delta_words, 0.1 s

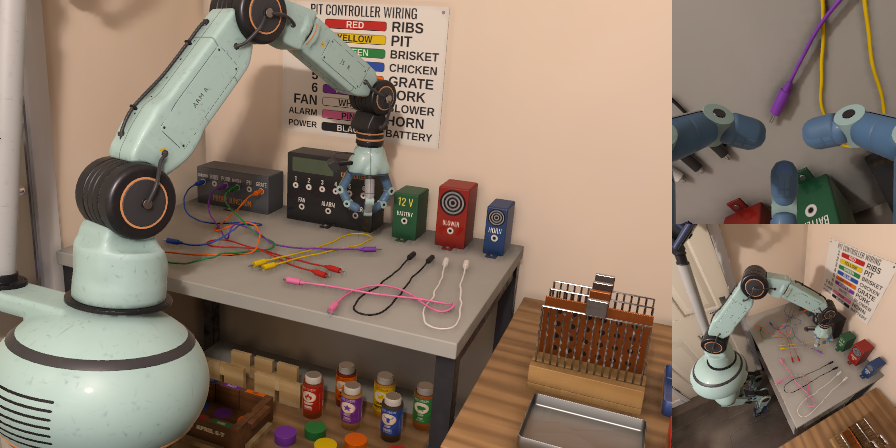R 80 438 1481, -1 100 1, -5 -1 100, 26, tips 0 -21 132, 19 11 133, -18 11 132. Base. Camera 529, 1 30 95, 100 -4 0

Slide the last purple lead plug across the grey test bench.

R right 5 down 1 near 3 tipaway 0t500500500i500500500m499500501 B500500500
